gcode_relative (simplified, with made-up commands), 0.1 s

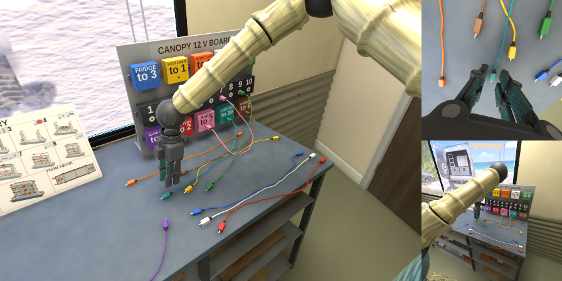R 754 -94 923, 2 16 -99, -100 5 -1, 26. Camera 230 162 1439, 64 -54 -55, -66 -75 -3

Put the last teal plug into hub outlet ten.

G91 G1 X0.3 Y0.3 Z-0.7 A-0.1 B0.0 C0.4 S26.0
